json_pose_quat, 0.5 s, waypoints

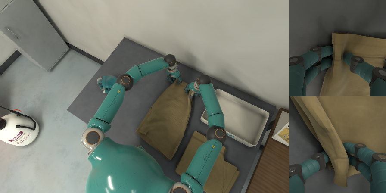R 649 -29 19, 2 20 -98, 1 98 20, 17, tips 0 -17 144, 12 16 146, -12 18 146. L 675 99 19, 2 -22 -98, 1 -98 22, 16, tips 0 18 146, 12 -15 146, -12 -16 146. Base. Camera 127 -134 1170, 28 29 -92, 53 -84 -10
{"right": {"position": [0.649, -0.029, 0.019], "rotation": [0.010, 0.004, 0.995, 0.103], "gripper": 0.017, "thumb": [0.000, -0.017, 0.144], "index": [0.012, 0.016, 0.146], "middle": [-0.012, 0.018, 0.146]}, "left": {"position": [0.675, 0.099, 0.019], "rotation": [0.109, 0.994, 0.003, 0.008], "gripper": 0.016, "thumb": [0.000, 0.018, 0.146], "index": [0.012, -0.015, 0.146], "middle": [-0.012, -0.016, 0.146]}, "base": [0.000, 0.000, 0.000]}

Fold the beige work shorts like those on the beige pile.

{"right": {"position": [0.649, -0.022, 0.011], "rotation": [0.006, 0.003, 0.993, 0.118], "gripper": 0.005, "thumb": [0.000, -0.013, 0.145], "index": [0.012, 0.008, 0.147], "middle": [-0.012, 0.010, 0.147]}, "left": {"position": [0.674, 0.096, 0.013], "rotation": [0.121, 0.993, -0.001, 0.003], "gripper": 0.000, "thumb": [0.000, 0.007, 0.145], "index": [0.012, -0.007, 0.147], "middle": [-0.012, -0.009, 0.147]}}
